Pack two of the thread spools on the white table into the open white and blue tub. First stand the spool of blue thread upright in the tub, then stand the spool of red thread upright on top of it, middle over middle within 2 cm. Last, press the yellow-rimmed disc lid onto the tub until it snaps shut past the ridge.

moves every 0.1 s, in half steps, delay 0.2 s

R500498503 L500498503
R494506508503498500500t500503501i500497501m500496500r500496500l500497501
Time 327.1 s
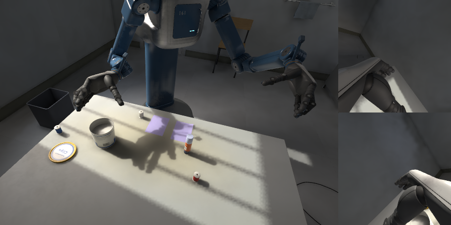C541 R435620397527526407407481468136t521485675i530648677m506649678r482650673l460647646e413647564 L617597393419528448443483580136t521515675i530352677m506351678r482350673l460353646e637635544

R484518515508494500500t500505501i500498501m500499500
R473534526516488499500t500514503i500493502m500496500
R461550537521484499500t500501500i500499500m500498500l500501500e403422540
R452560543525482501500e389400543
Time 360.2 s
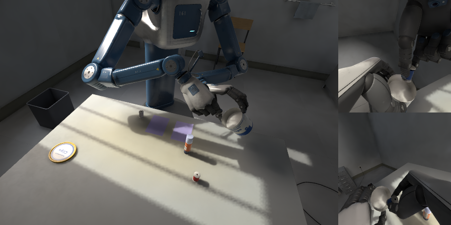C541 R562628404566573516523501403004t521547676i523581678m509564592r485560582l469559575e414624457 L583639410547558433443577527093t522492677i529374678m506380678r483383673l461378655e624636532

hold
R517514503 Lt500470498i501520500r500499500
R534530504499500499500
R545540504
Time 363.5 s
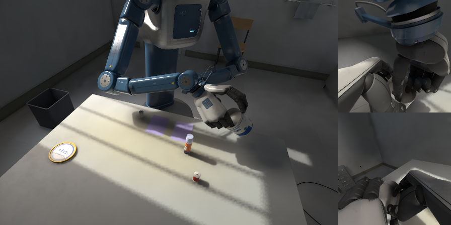C541 R579644404567573516523500403015t522540677i522592678m509561604r486556594l469556584e430636461 L583639410548557433444578527093t520493677i529376678m506381678r483382673l461378655e624636532

R480454502 Lr500499500
R455438493t499486501i500503500e464466477
R438428487499500501500t500487500i500506500e448454472
R436442473498500507500t501498500 L500494503499500501500
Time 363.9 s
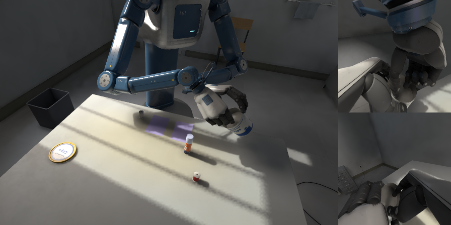C541 R578638404567573516523500403022t519533677i522592678m509561605r486557594l470555585e430635460 L583639410548557433444578527093t523493677i529375678m506382678r483382673l461378655e624636532

R439470453495498515500t502507499 L503494503497500508500t501467498m500502500r500501500
R445500434494498525500t502510500 L506492500497498517500
R448520420494498531500 L509492497497498525500
R452528416492500532500 L507490499495498530500e491508505
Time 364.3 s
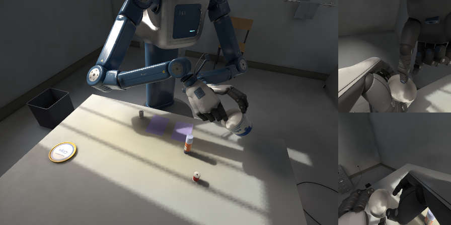C541 R565630397562577514523499403028t520530677i522597678m509561606r486557594l470555585e421626454 L583639410545559433440576526093t523493677i529375678m506382678r483382673l461378655e624636532

R451532414491500534500 L507490499494498531500t501468498r500499500e493508507
R452530416489500535500 L509490497494496531500e490508507
R452532416489500535500 L509492497495496532500e489510508
R452532416489500535500 L508492500495496532500e490510510
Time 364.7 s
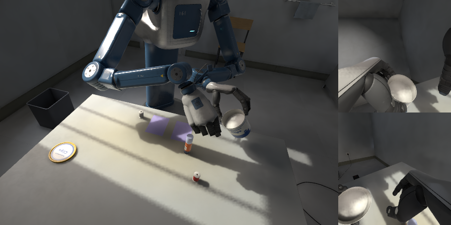C541 R554637379543590510524500403023t521535677i522598678m509561606r486557594l470555585e420617446 L584639408533566432425562523093t521493677i529375678m506381678r483382673l461378655e622638534

R452534416489500535500 L507490499495498532500r500501500e491510508
R454532414489500535500 L509490497495498532500e490510510
R454536417489502535500 L509492497495498532500e490510510
R461540427489502529500 L510494499494496531500e490510510
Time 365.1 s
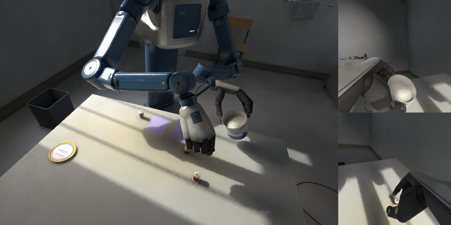C541 R543645361520598505525500403023t521535677i522598678m509561606r486557594l470555585e424611440 L585639407517570431412542521093t520492677i529375678m506381678r483382673l461378655e620640537

R474552447491500522500 L507494499494496531500t505469498r500499500e490510510
R491558470494500514500 L507494499495498532500
R503554492 L510492499495498532500
R507538504 L511492500497498528500
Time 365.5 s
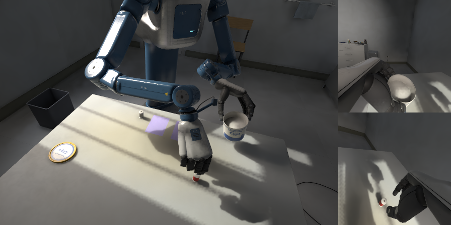C541 R535654347502600501525501403023t521535677i522598678m509561606r486557594l470555585e429607435 L586639406502571429404521518093t520492677i529374678m506380678r483382673l461378655e618643539

L507494502497498523500i500520500r500501500
L504492502497498514500
hold
R501496501
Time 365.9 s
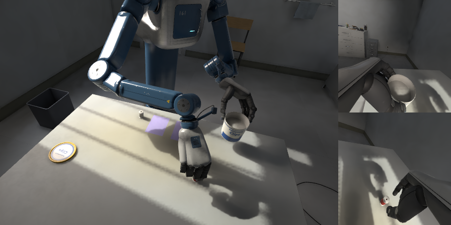C541 R535661347500600500524500403023t521535677i522598678m509561606r486557594l470555585e432610436 L587639405489569428401502517093t520491677i529373678m505380678r483382673l461378655e616645542

Lt506471497m500505499r500499500
L501494504499500501500
hold
R501496504
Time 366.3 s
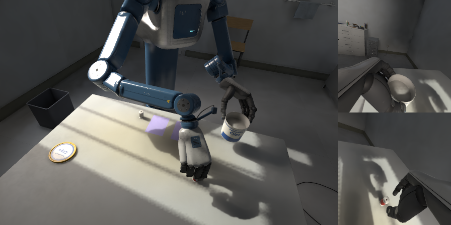C541 R535661347500600500524500403023t521535677i522598678m509561606r486557594l470555585e432610436 L587639405489569428401501516093t520490677i529373678m505379677r483382673l461378655e616645542

Lt506471498i499522499r500501500
hold
L501498504
L503520506497500503500e504504510
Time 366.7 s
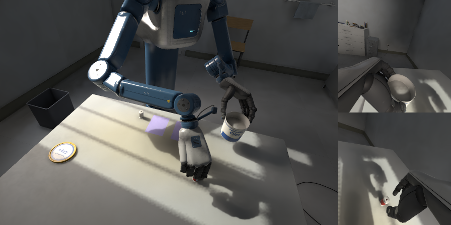C541 R536661347500600500524500403023t521535677i522598678m509561606r486557594l470555585e432610437 L587639405489569428401501516093t521490677i529373678m505379677r483382673l461378655e616645542

L503544509r500499500e504510524
L504560510496500501500e502514534
L504558510493500501500e499514531
L503548509e499512525
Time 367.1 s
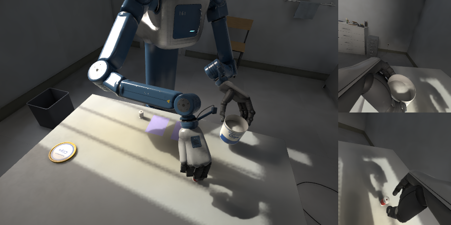C541 R536661347500600500524500403023t521535677i522598678m509561606r486557594l470555585e432610437 L587646405488568428401500516093t522491677i529373678m505379677r483382673l461378655e616647545

L501534507t504471498r500501500e498508516
L503520506e497502508
L501516507e498502504
hold
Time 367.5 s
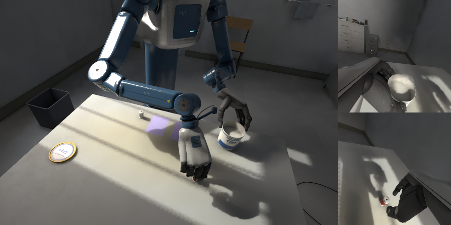C541 R536661347500600500524500403023t521535677i522598678m509561606r486557594l470555585e432610436 L587655406488566426401500516093t521491677i529373678m505379677r483382673l461378655e616649550

L500502503t504471498r500499500
L501500501
hold
hold
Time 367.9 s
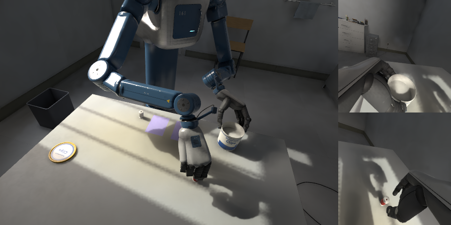C541 R535661347500600500524500403023t521535677i522598678m509561606r486557594l470555585e432610436 L587657406488566426401500516093t522491677i529373678m505380677r483383673l461378655e616650552

R511514503 L501502501t501485500i500511500m500502500
R520530503 Lt500501500i499500500m500501500
R521540505 Li500499500m500499500l500499500
R514536503499500501500t500503500i499497500 Lr500499500
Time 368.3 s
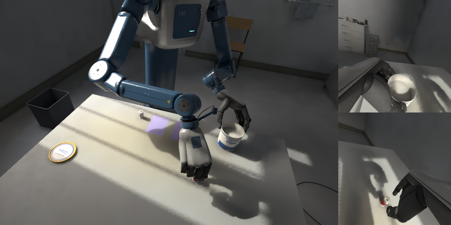C541 R537663347501600500524500403023t521535677i522598678m509561606r486557594l470555585e432611436 L587657406488566426401500516094t522492677i530373678m505380677r483382673l461378655e616650552

R508534506t500506500i500494500e514508503 L501498501t501499500i500498500m500498500r500498500l500498500
R501532504i500494500 Lt501500500i500498500m500498500r500498500l500498500
R499518501t500506500i500494500 Lt501504500i500495500m500494500r500494500l500496500
Rt500506500i500494500 Lt501507500i500492500m500489500r500488500l500491498
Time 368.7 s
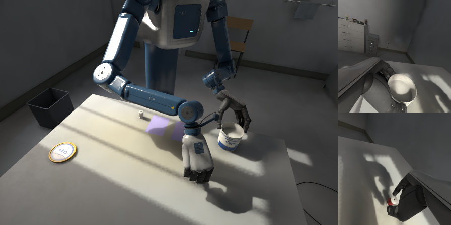C541 R539671347500600500524500403017t522539677i522594678m509561606r486557594l470555585e436614437 L587657406488566426401500516098t521494676i529372678m505379677r483381673l461376655e616650552

Rt499506500i500494500 Lt500511500i500490500m500487501r500484500l500488496
Rt500506500i501493500 L500500500t499510500i500490500m500488501r500485500l500488495
Rt500506500i501493500 L499512496t499509500m500489500r500488500l500490496
Rt500506500i501493500 L496524490t500507500i500497500m500491500r500491500l499491496
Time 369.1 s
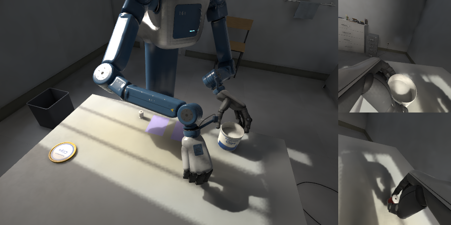C541 R539673347500600500524500403006t521546677i522587679m509561606r486557594l470555585e436614438 L587657406488566426401500516119t522504677i529361678m505366678r483366673l461366652e616649552

Rt500503499i500496499 L495534489t500504500i500497500
R500498503t501506497i501493497m500500497r500501497l500500498 L493534487i500497500
Rt501507497i501492497m500499495r500500496l501500496 L493536487i500499500r500499500e490500490
Rt500509498i501491498r500500496 L495532489499500499500i500501500e495500489
